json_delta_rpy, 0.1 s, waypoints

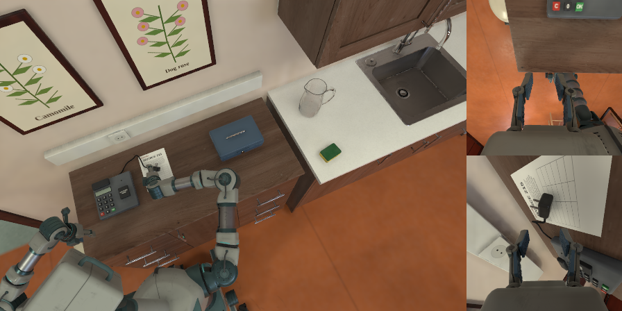R 612 -43 76, 73 17 -66, -67 35 -65, 57. L 389 263 180, 0 0 -100, -1 -100 0, 42. Base. Camera -13 -302 1373, 38 -11 -92, -38 -92 -5

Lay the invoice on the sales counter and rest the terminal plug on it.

{"right": {"position": {"x": -41.6, "y": -6.1, "z": 34.3}, "rotation": {"roll": -4.8, "pitch": -0.5, "yaw": 2.8}, "grip": 0.66}, "left": {"position": {"x": -0.2, "y": -1.0, "z": 0.5}, "rotation": {"roll": 0.2, "pitch": -0.4, "yaw": -0.7}, "grip": 0.53}, "base": {"forward": -0.4, "left": 0.1, "turn_left": 0.0}}
